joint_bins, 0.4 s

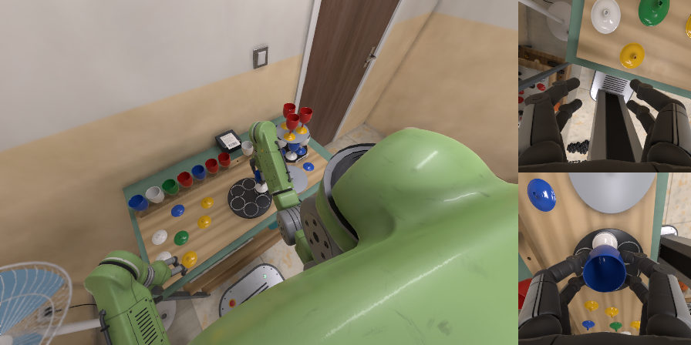R joints 16 -24 73 63 120 148 -70, 444 -303 967, 0 1 -100, -99 12 0, 42, tips 19 -28 145, 18 29 146, -18 28 145, -18 -29 146. L joints -4 -60 67 106 121 146 -129, 287 182 954, 1 0 -100, 27 -96 0, 72, tips 18 44 147, 18 -44 147, -18 -44 147, -18 44 147. Torso joints 784. Base. Camera 90 -42 1620, 47 -33 -82, -57 -82 0

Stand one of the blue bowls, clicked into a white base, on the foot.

130 129 123 130 133 125 130 53 128 128 128 128 128 128 128 128 128 128 128 128 128 128 128 128 128 128 128 145 128 128 128 128 128 128 128 128 128 128 128 128 128 128 128 128
